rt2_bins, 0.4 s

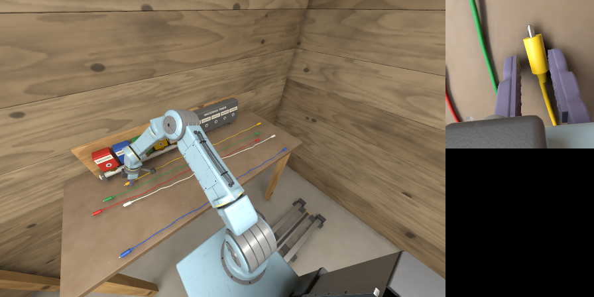R 623 258 15, 2 44 -90, 100 -4 0, 24. Base. Camera 6 135 665, 58 -43 -69, -60 -80 0

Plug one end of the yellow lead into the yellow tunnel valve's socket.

0 128 128 128 127 128 128 254 128 128 128
